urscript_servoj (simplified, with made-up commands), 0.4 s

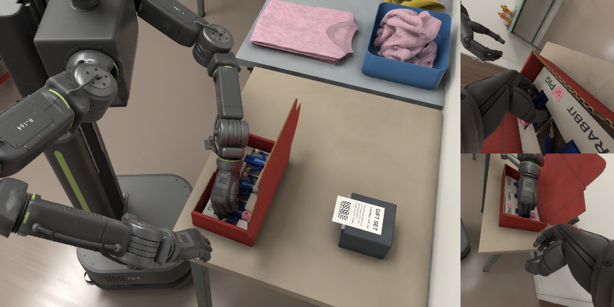R joints 56 124 -88 123 129 -34 -56, 261 -458 889, -6 3 -100, 87 48 -4, 34, tips 13 16 104, 18 62 105, 3 62 105, -11 63 102, -23 64 91. L joints 64 -17 -92 68 -104 48 139, 352 -299 808, 22 -12 -97, 47 88 0, 23, tips 12 -15 104, 12 -64 105, 6 -36 61, -8 -34 52, -18 -33 48. Torso joints 680. Base. Camera 343 -871 1760, 2 62 -79, 100 -3 0
right: servoj([0.9828, 2.1702, -1.5378, 2.1386, 2.2432, -0.5926, -0.9802])
right: rq_move(149)
right: set_thumb([0.013, 0.016, 0.104])
right: set_index([0.018, 0.062, 0.105])
right: set_middle([0.003, 0.062, 0.105])
right: set_ring([-0.011, 0.063, 0.102])
right: set_little([-0.023, 0.064, 0.091])
left: servoj([1.1202, -0.3007, -1.6098, 1.1917, -1.8209, 0.8342, 2.4335])
left: rq_move(183)
left: set_thumb([0.012, -0.015, 0.104])
left: set_index([0.012, -0.064, 0.105])
left: set_middle([0.006, -0.036, 0.061])
left: set_ring([-0.008, -0.034, 0.052])
left: set_little([-0.018, -0.033, 0.048])
set_torso([0.680])
set_base([0.000, 0.000, 0.0000])

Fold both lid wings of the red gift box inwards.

right: rq_move(148)
right: set_middle([0.003, 0.063, 0.106])
left: servoj([1.1312, -0.2977, -1.6046, 1.2089, -1.8225, 0.8430, 2.4494])
left: set_ring([-0.008, -0.034, 0.055])
left: set_little([-0.018, -0.032, 0.049])
set_base([0.000, 0.000, -0.0003])
